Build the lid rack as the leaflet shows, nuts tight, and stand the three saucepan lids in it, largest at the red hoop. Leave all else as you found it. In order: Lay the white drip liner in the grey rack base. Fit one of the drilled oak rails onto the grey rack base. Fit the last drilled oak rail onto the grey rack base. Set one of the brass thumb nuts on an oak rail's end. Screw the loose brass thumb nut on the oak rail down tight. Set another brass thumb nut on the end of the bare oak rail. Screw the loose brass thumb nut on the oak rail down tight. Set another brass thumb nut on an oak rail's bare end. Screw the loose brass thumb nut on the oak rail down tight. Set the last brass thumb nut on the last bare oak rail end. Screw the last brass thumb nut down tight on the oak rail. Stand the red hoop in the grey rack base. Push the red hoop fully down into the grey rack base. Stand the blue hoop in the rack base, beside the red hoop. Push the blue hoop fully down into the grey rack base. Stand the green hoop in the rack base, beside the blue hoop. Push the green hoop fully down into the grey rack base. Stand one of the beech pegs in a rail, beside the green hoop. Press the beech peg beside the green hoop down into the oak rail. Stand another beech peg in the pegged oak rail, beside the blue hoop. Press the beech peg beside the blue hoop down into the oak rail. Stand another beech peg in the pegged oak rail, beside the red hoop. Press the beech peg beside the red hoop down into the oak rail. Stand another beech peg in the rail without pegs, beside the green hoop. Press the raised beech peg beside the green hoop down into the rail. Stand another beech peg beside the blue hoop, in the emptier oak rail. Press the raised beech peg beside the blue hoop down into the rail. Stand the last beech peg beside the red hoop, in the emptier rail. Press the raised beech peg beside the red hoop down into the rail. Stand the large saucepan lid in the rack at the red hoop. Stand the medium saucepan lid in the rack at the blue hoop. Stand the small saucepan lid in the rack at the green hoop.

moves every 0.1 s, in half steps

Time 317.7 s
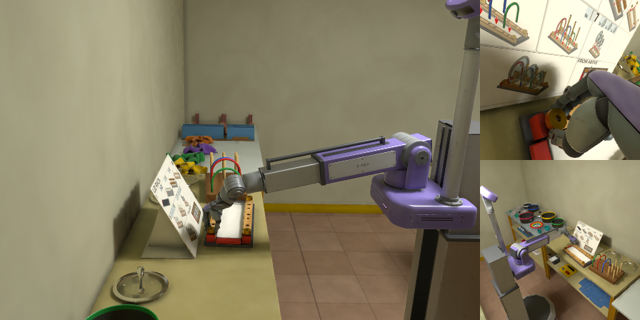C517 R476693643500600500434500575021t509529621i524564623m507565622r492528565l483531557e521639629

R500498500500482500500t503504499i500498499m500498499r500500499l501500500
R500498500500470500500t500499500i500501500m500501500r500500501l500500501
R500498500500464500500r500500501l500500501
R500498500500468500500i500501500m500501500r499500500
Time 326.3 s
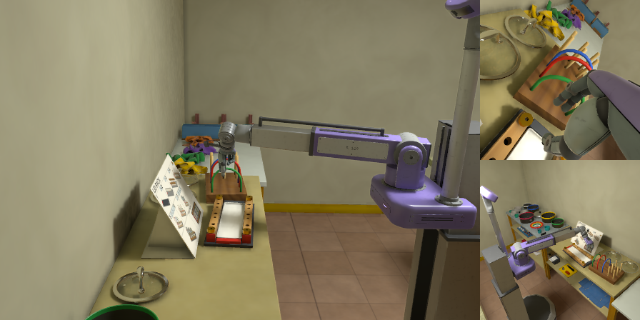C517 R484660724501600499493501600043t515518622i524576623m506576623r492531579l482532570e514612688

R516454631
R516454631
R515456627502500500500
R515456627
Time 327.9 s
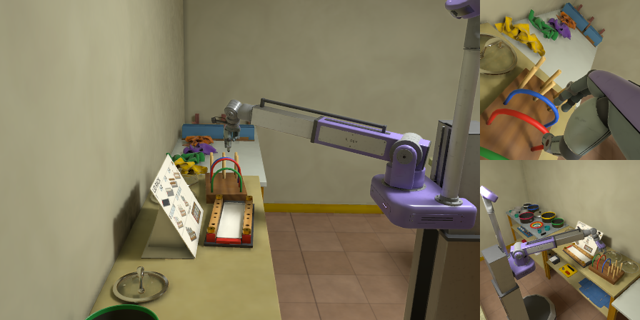C517 R488646765500600500492500600043t515518622i524576623m506576623r492531579l482532570e517599727

hold
hold
R496516500500498500500t500504500i500497500m500496500
R490534501t500506500i500494500m500495500
R488550501500498500500i500491500m500495500
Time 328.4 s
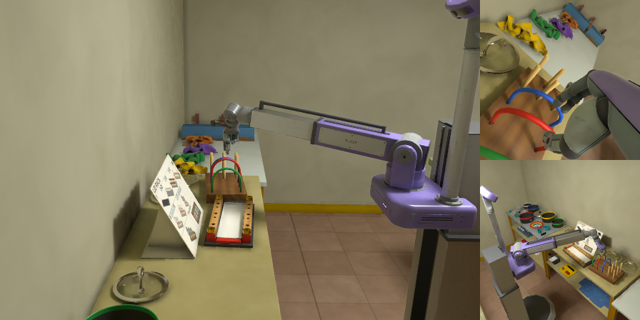C517 R487649765500600500492500600037t515521622i524574623m506573623r492531579l482532570e516601727

R492552501t500505500i500496500m500495500
R496546500t500505500i500496500m500495500
R500534500t500501499i499500500m500499500
R502518500t501510497i499494499m500495498r500499498l500500499
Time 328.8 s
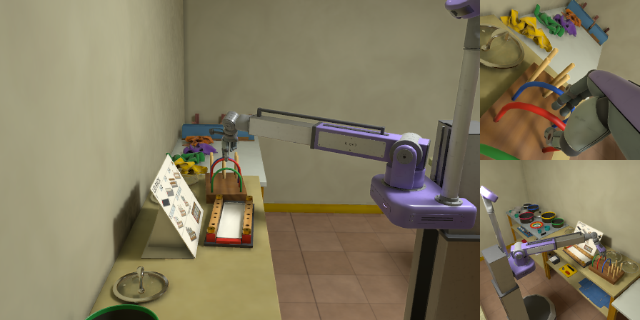C517 R486659765500600500491500600026t515527622i523568623m506568623r492531579l482532570e514610727

Rt500501500i500499500m500499500r500500499l500500501
Rt500504499i500499500m500497499
Rt501511496i500495499m500494498r500499496l501500498
Rt499499500i500501500m500501500r499500500l500500501
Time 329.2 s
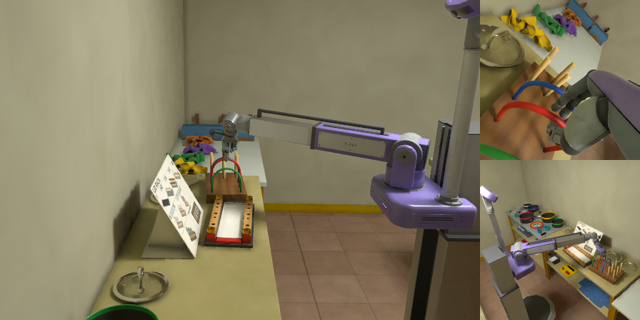C517 R486660765500600500491500600013t516536619i523564622m506563621r492531577l482532569e515610727

Rt499499501i500498500m500499501
Rt499497503m500499502r500500501
hold
Rt500503500i500498500m500496500
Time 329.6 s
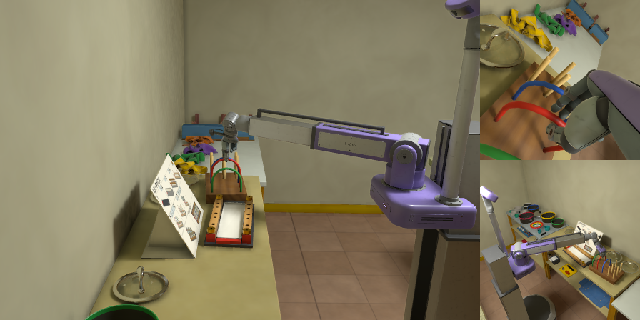C517 R486660765500600500491500600015t515533622i523563622m506562623r491531578l482532571e515610727

Rt500505500i500498500m500495500
Rt500505500i500498500m500495500
Ri500498500
Rt500499500i500498500m500500499
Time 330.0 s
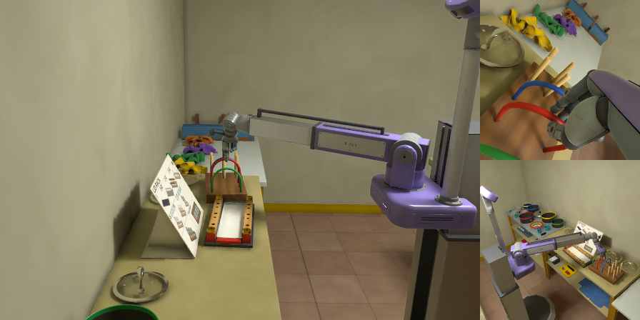C517 R486660765500600500491500600009t515536622i523561623m506559624r491531578l482532571e515610727

Ri500498499m500500499
Ri500496499
Rt501507498i500499500m500496499r500500499l501500499
Rt501513496i500497500m500493498r500499496l501500497
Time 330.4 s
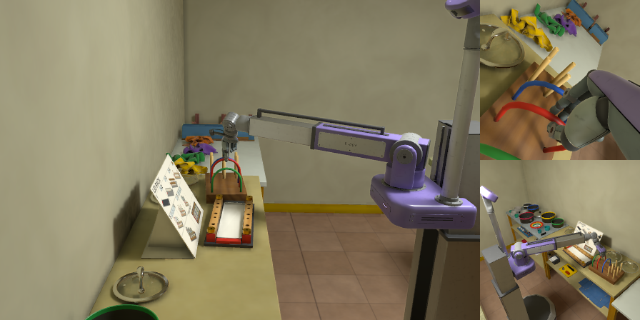C517 R486660765500600500491500600009t515535622i523559622m506559623r491531578l482532570e515610727

Rt502517494i499495499m499492497l502499496
Rt501514494i499493498m499491496r500499496l502499496
R502486498t501514494m499490496r500499496l502500496
R502464498i499493498r500499496l502500496
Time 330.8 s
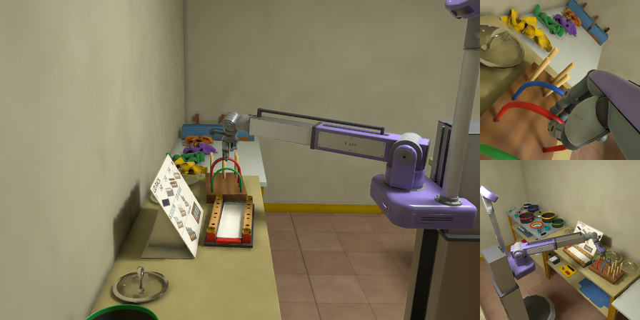C517 R486659765500600500491500600006t515537622i523558622m506558623r492530573l483531565e515610727

R502440498r500499496l501499496
R502424500r500499496l501499496
R503412492
R503394480r500499496l500500498
